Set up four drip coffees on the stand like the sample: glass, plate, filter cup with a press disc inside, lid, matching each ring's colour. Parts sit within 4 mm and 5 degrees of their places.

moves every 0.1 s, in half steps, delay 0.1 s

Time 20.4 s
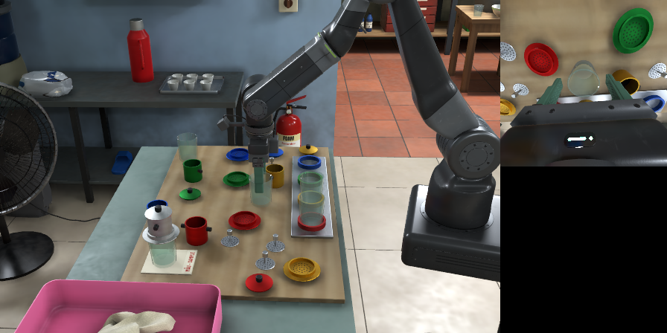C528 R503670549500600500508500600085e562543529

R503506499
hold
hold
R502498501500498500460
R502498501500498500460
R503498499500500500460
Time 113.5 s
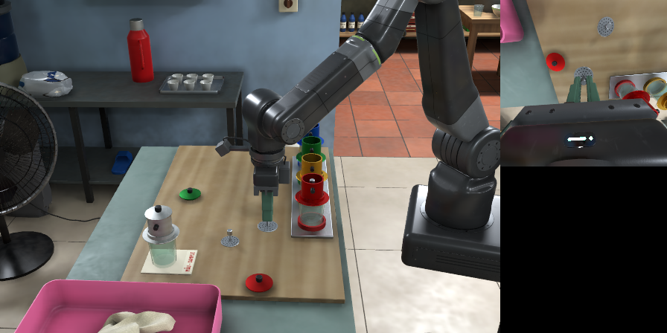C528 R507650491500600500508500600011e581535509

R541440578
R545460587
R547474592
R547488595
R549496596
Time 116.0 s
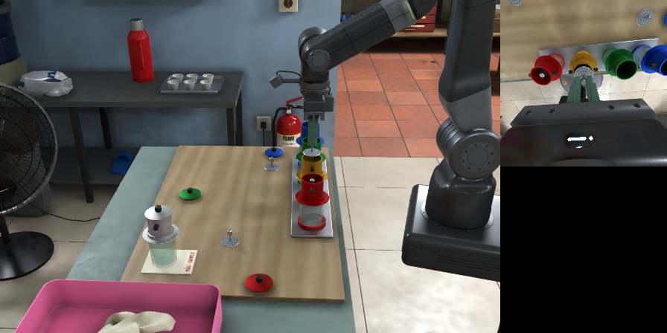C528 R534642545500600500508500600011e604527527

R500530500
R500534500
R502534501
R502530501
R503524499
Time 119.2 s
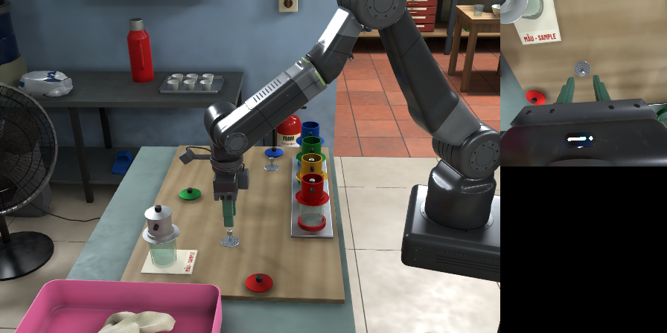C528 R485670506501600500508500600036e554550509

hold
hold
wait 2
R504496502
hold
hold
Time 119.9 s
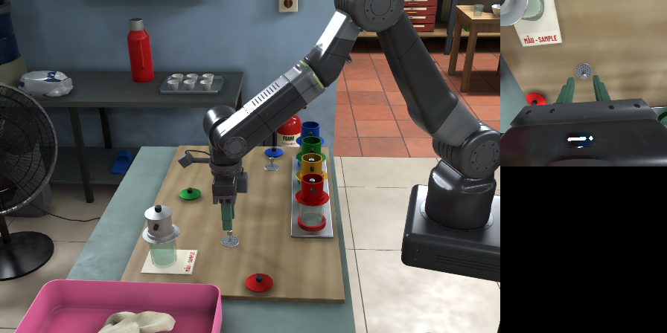C528 R484670506500600500508500600036e554550509

hold
R504512502
R504524500
R504528500
R502522501
R502514501
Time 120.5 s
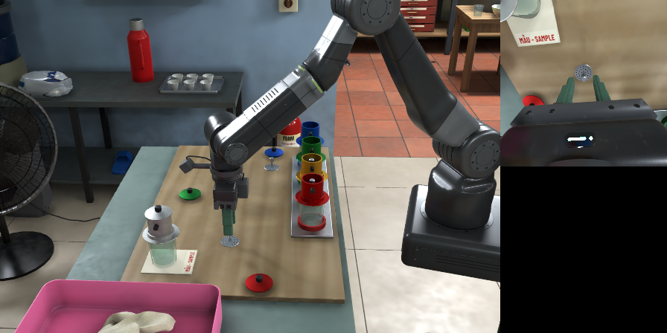C528 R485675506500600500508500600036e551552508

R502508501
R502504501
hold
hold
R504498502500500500464
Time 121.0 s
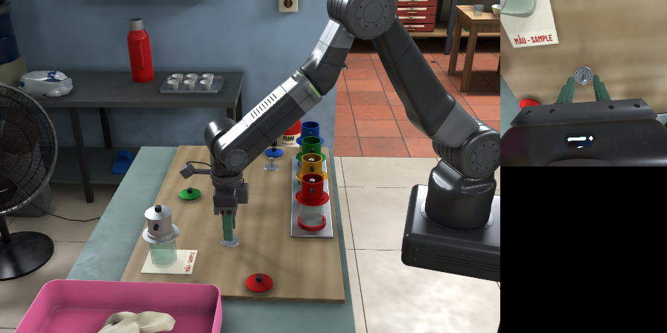C528 R485677507500600500508500600036e550553508

hold
hold
hold
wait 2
R502496501
R502484501
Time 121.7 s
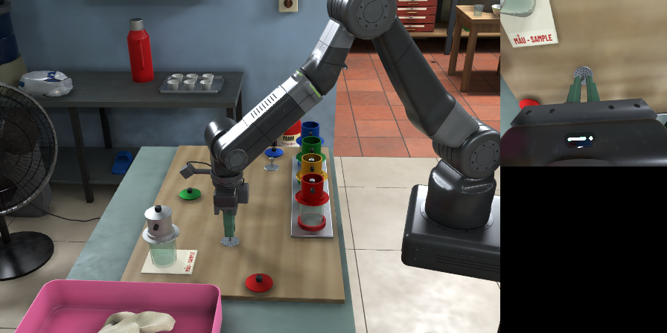C528 R485677507500600500508500600011e550553508

R504470502
R508454506
R514442516
R527434535
R541430551
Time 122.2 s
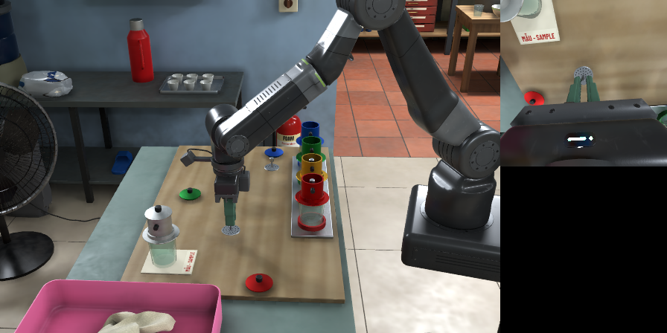C528 R486667509500600500508500600011e558546511

R552432564
R559440569
R561448573
R563452574
R562454575
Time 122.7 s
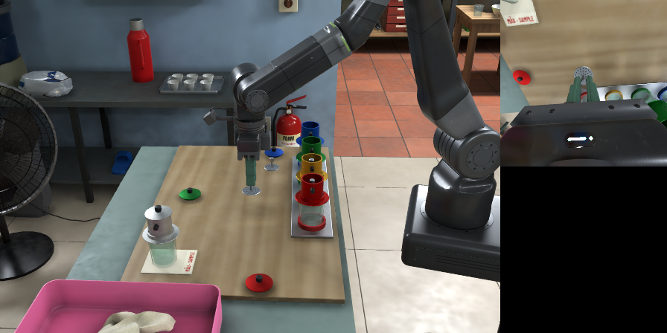C528 R501651526500600500508500600011e576535521

R562454575
R564456576
R564456576
R562458575
R564462576
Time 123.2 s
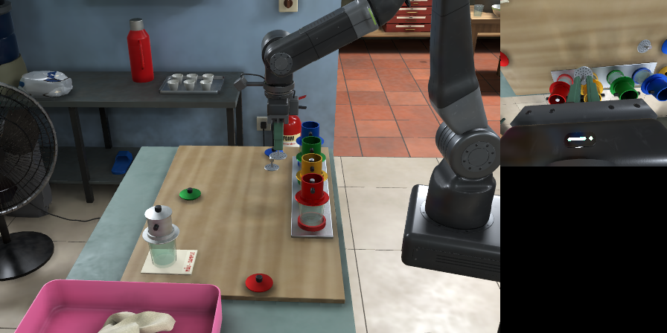C528 R517639546500600500508500600011e594529528

R565468579
R565476579
R559498574
R551522563
R533538540
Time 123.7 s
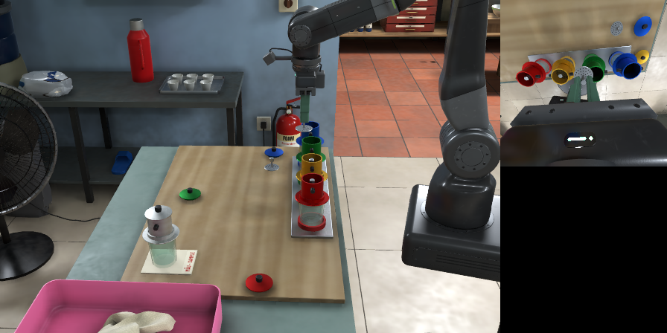C528 R533635567500600500508500600011e604528531

R515540519
R504526505
hold
hold
hold
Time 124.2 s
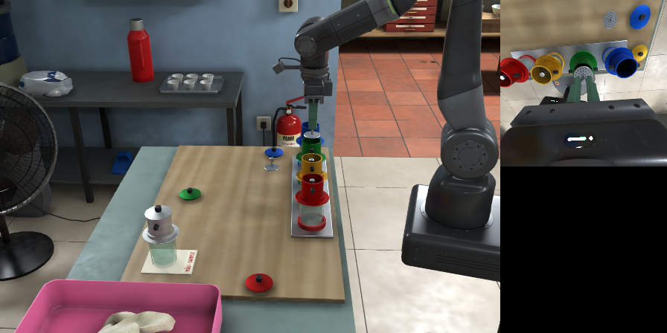C528 R536641570500600500508500600011e601528532

R500500500
hold
R498502499
hold
hold
hold
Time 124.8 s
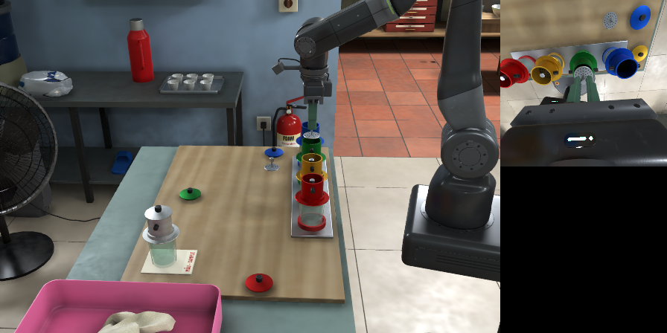C528 R536642570500600500508500600011e600528533

R501506498
R503514499
R503522499
R500528500
R501534498
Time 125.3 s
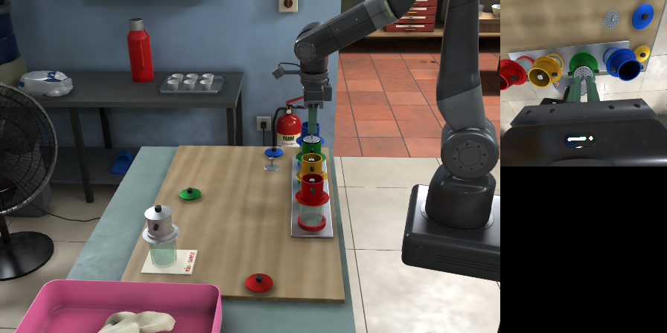C528 R536646570500600500508500600011e598529534

R501534498
R503530499
R502522501
R500514500
R500508500500500500510
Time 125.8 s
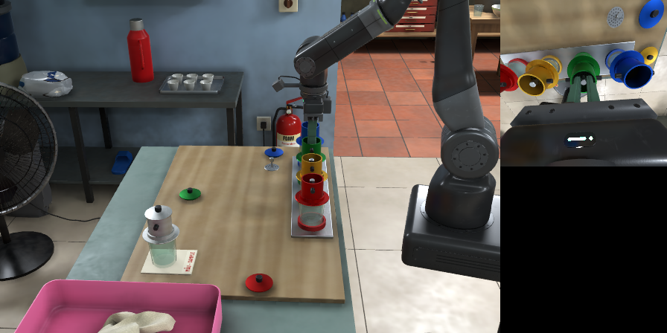C528 R536653570500600500508500600011e592530535

R501502498499500502506
hold
R502500501500500500500
hold
hold
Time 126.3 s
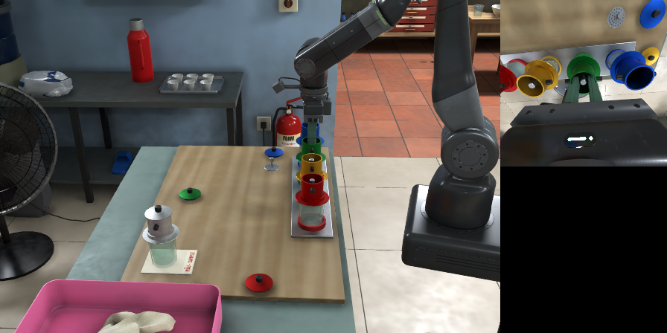C528 R536654570500600500508500600017e592530535

hold
hold
hold
R501498498
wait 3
R503480499
R500462500
R490452511
R475458525500500500519
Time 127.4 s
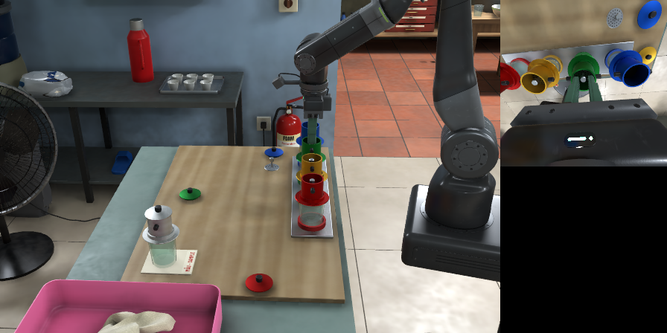C528 R536648570500600500508500600017e596529534

R453476547
R438498562
R431518568
R433532567
R443552558
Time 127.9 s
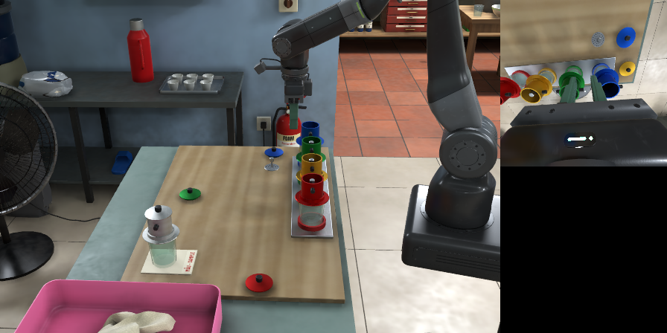C528 R521646585500600500508500600036e581535543

R453570547
R467580532
R479580518
R492566507
R499548502
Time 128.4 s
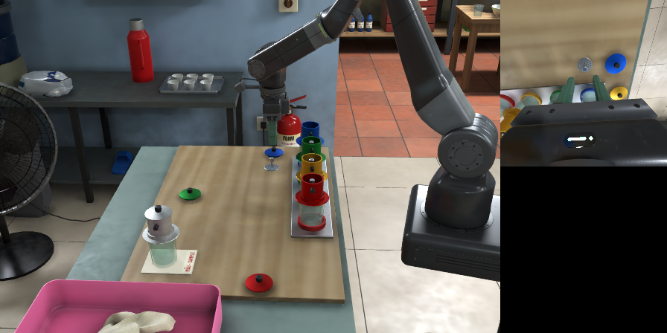C528 R511666595500600500508500600036e564545552

R502526501
hold
hold
hold
hold
R501512498
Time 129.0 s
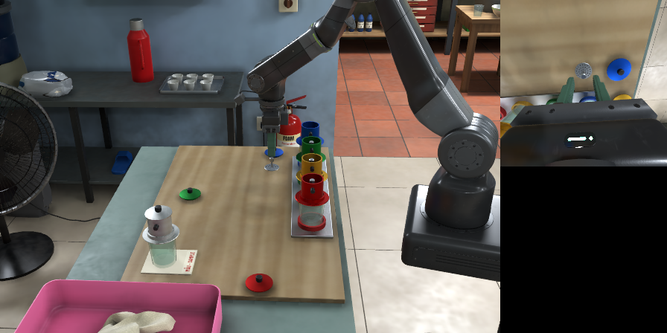C528 R511671595500600500508500600036e562547553

R501524498
R501528498
R501522498
R501514498
R501508498
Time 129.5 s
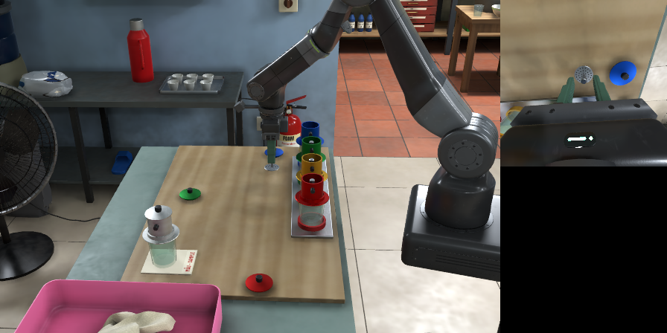C528 R511677595500600500508500600036e559549555

R503504499
hold
hold
R501498498500500500464
hold
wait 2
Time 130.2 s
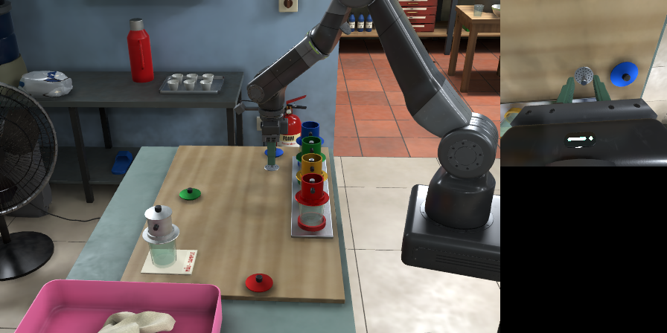C528 R511677595500600500508500600020e558550555

hold
hold
R503496499
R503484499
R501470498
R501452498
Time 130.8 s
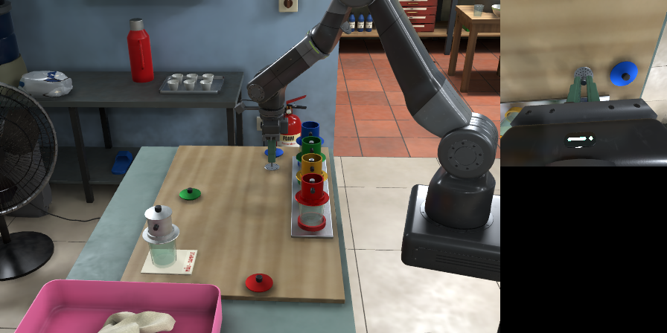C528 R511675595500600500508500600011e560548554

R503434499
R506412501
R512398499
R523394499
R534396500
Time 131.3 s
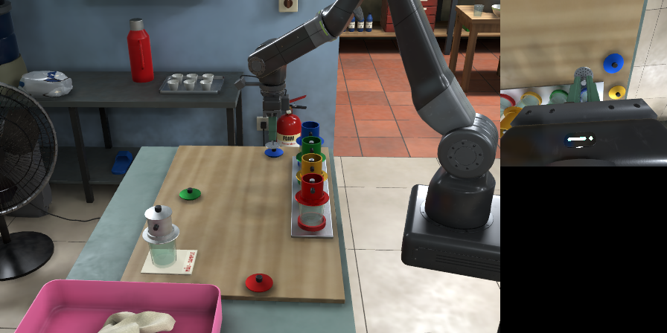C528 R513654595500600500508500600011e573539548

R554410501
R574432501
R589464499
R591492498
R566516499
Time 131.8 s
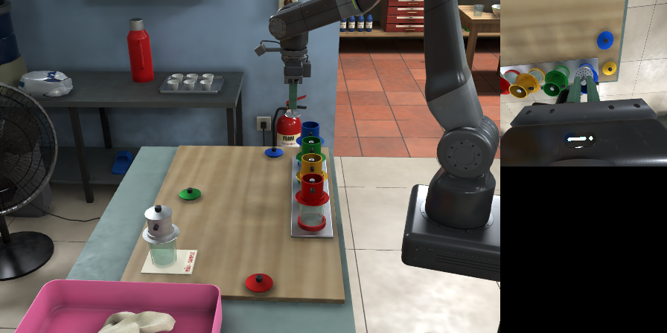C528 R530637595499600500508500600011e592531542

R538528500
R516522499
hold
R501500498
hold
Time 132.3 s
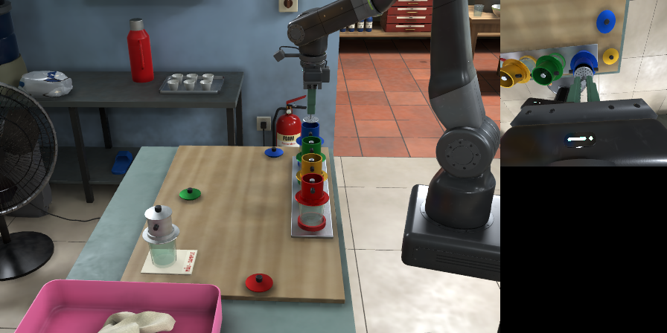C528 R538641595500600500508500600011e593531542

hold
R500506500
R498516499
R501526498
R501530498
R501532498
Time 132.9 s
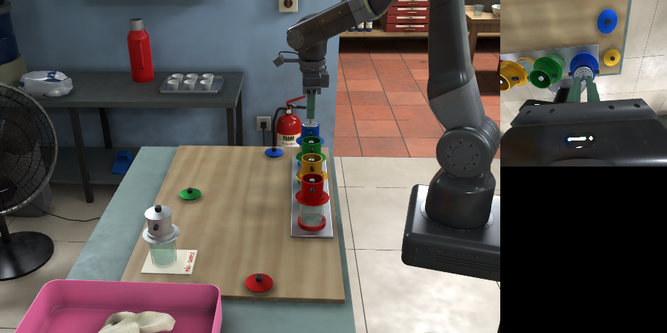C528 R538646595500600500508500600011e591532544

R501534498
R501528498
R500522500
R503514499
R503508499500500500510
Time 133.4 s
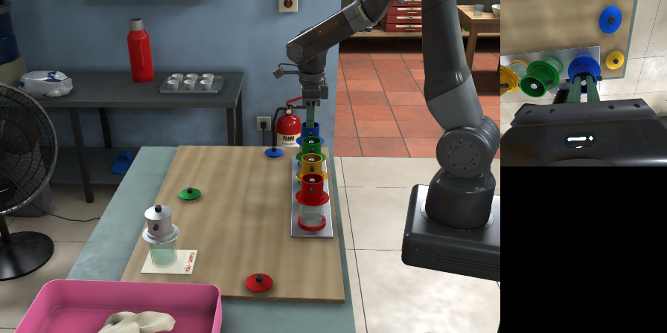C528 R537653595500600500508500600011e587533546

R501502498500500500506
R501500498
hold
hold
hold
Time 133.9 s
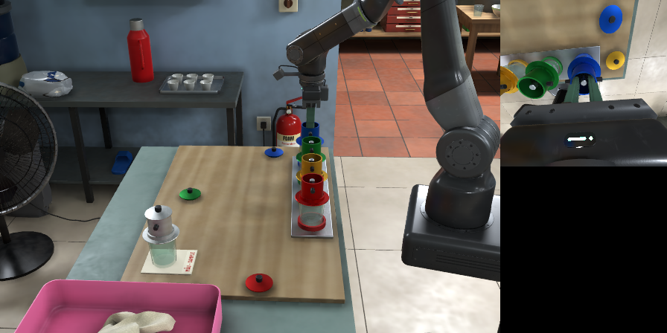C528 R538654595500600500508500600017e586533546

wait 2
R501478498
R499460502
R486456513
R467464528500500500521
R445476545
R431490559
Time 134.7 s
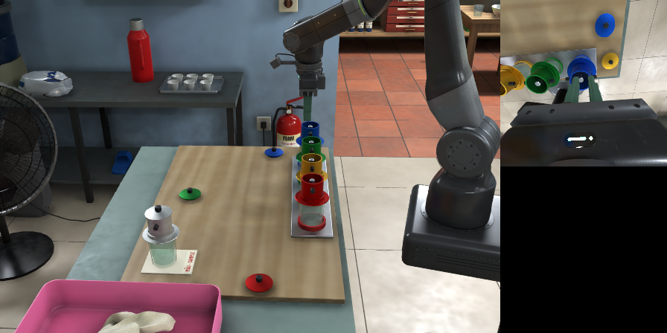C528 R533645599500600500508500600017e586534548

R429512562
R435534556
R448560543
R464580531
R479590518
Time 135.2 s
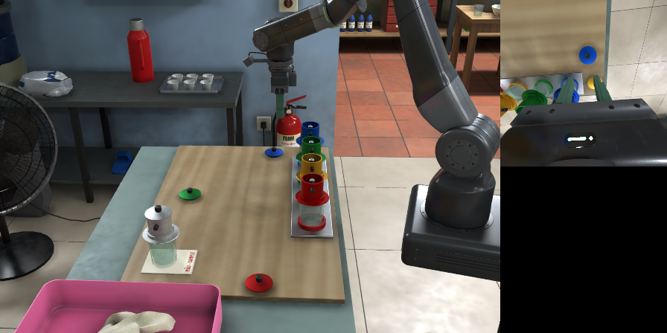C528 R516654613501600499508501600038e568545560

R488586510
R496570503
R500548500
R503524499
hold
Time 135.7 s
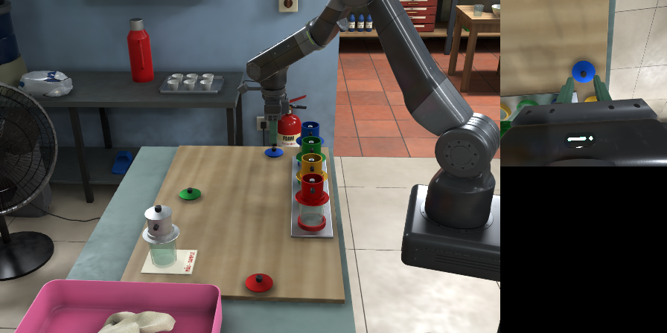C528 R513672616500600500508500600038e560552565

R502500496
hold
hold
hold
R501510498
R501522498
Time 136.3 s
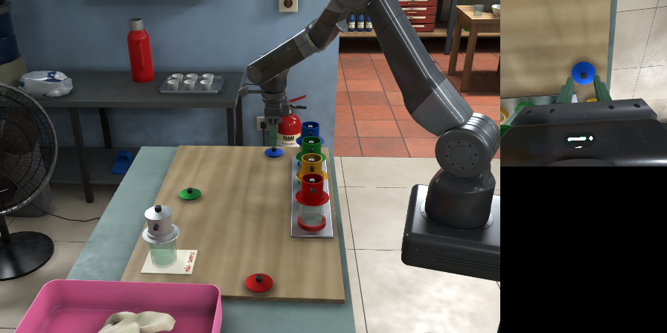C528 R513673616500600500508500600038e560553565

R501526498
R501522498
R501514498
R501508498
hold
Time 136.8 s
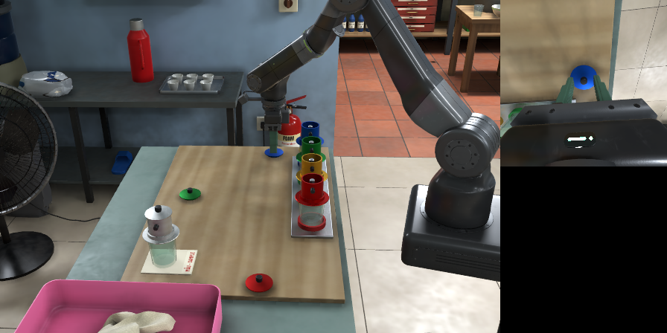C528 R513679616500600500508500600038e558555567

hold
R503498499500500500462
hold
hold
hold
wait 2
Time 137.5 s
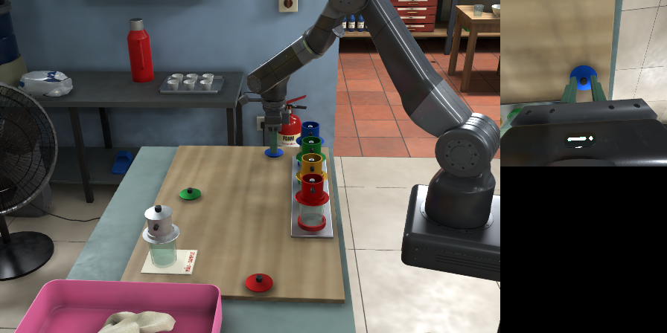C528 R513679616500600500508500600013e558555567

R501496498
R501486498
R501470498
R501454498
R504442497
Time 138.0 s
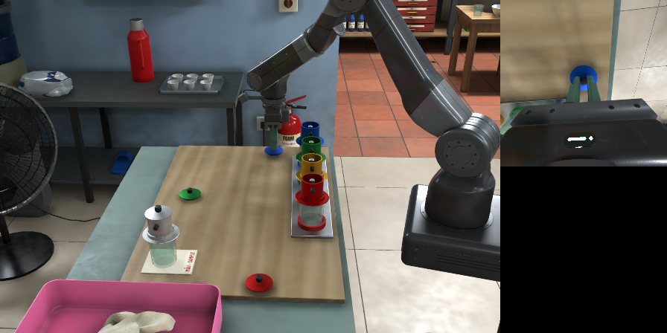C528 R513675616500600500508500600013e560553565

R508426493
R513412489
R518406482
R526408475
R540416467
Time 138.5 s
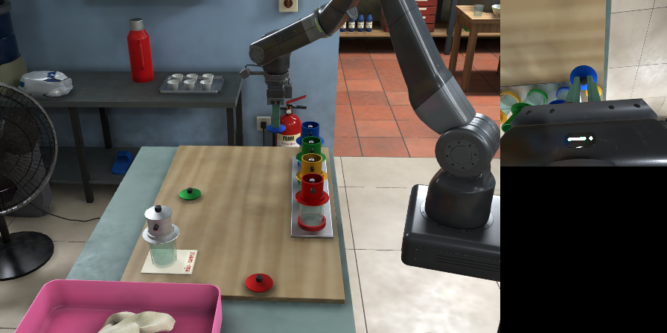C528 R516654613500600500508500600013e572542557

R551426459
R558440449
R565456444
R565480444
R558502449
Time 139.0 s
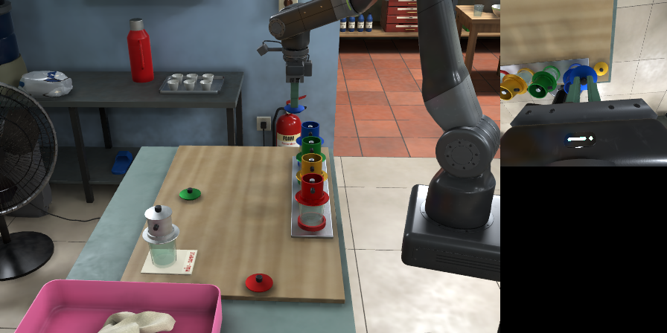C528 R531638601500600500508500600013e590532545

R538522466
R517530484
R505522496
hold
hold
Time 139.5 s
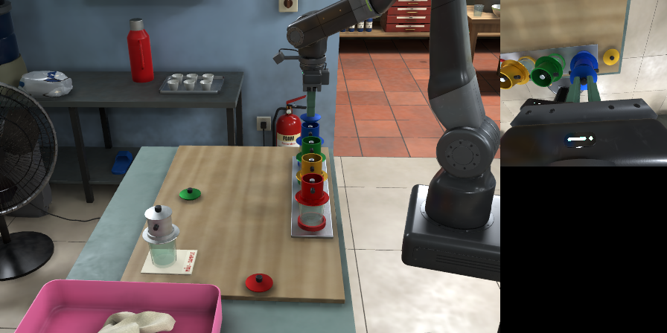C528 R538643595500600500508500600013e592531543

hold
R503506499
R503514499
R503520499
R501520498
R501514498
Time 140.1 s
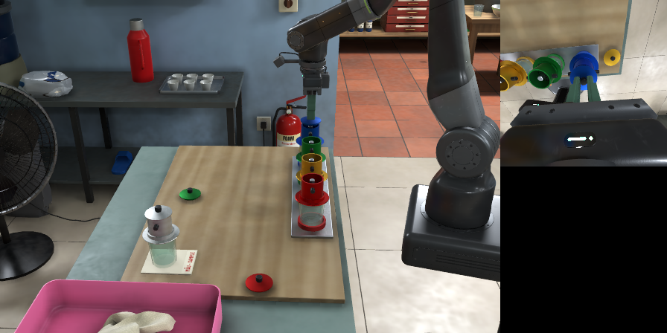C528 R538646595500600500508500600013e590532544

R501508498500500500515
hold
hold
hold
hold
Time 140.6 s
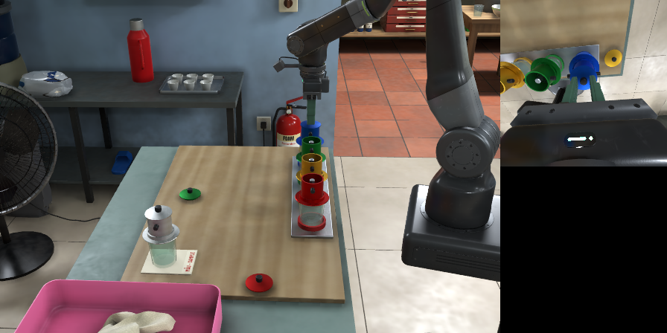C528 R538648595500600500508500600028e590532544

R500500500
hold
hold
hold
R503482499
R502466501500502500500
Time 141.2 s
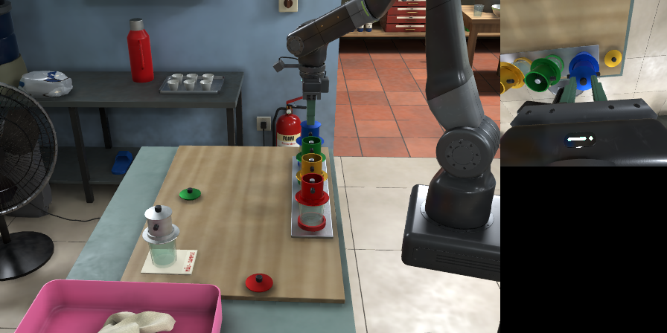C528 R538647595500600500508500600028e590532544

R502456513500508500500
R503458529500518500510
R504478556500526500500
R506508580500532500500
R505542581500536500500
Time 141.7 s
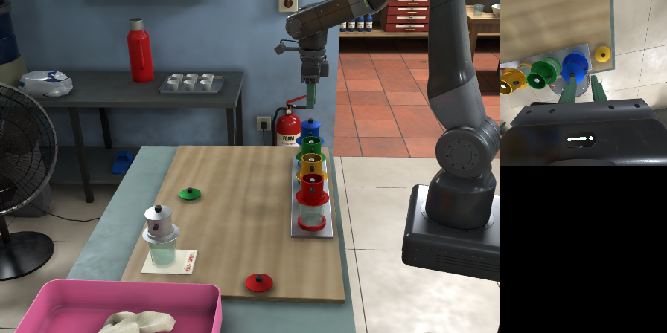C528 R539641606500600499525501597038e590533548

R503564567502538501500
R504580545502538501500
R503588529500538500500
R503590515500536500500
R503584508503532499500
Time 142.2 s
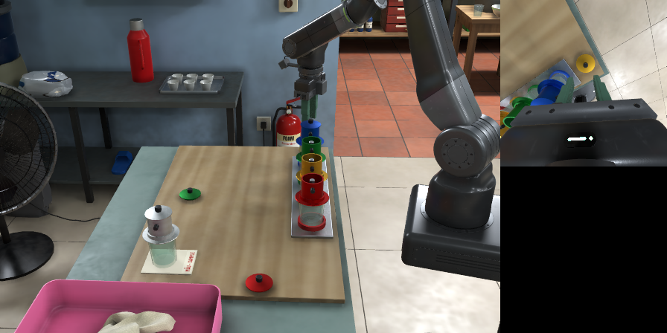C528 R539662618500600499557501582038e578541563

R504566502503528499500
R501546498502522501500
R501522498502514501500
hold
R501500498500500500500
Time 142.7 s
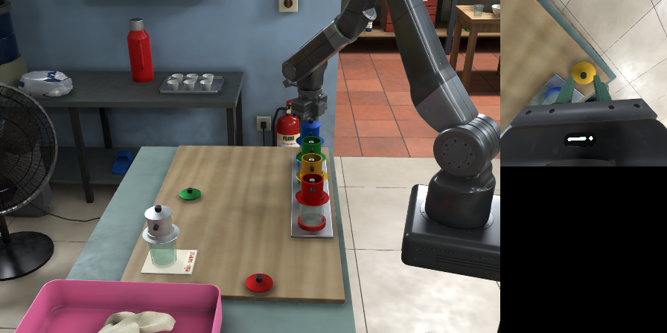C528 R539673619500600500570500571038e573545567

hold
R501500498
R501510498
R501522498
R501524498
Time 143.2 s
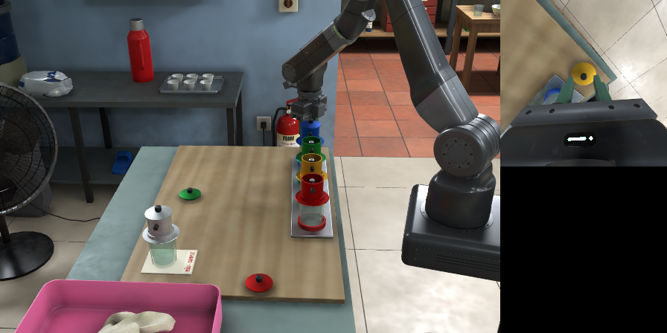C528 R539675619500600500570500572038e572547568

R502520496
R504514497
R503510499
hold
hold
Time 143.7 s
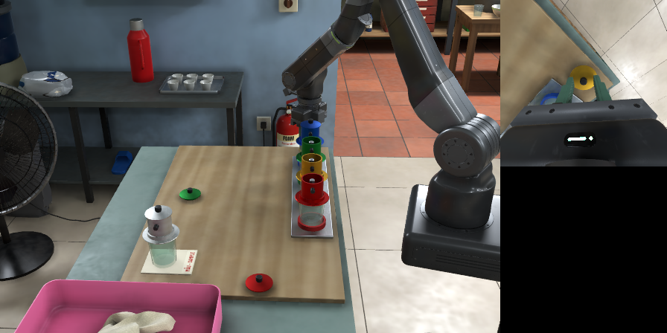C528 R539679619500600500570500572038e570548570

R501498498500500500462
hold
hold
hold
hold
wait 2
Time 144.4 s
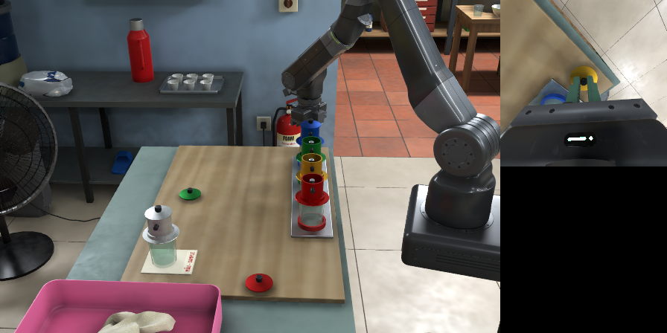C528 R539679619500600500570500572012e570548570

hold
R502496496
R502484496
R501470498
R501450498499498502500
R502432496500496500500
R501412494500492500500
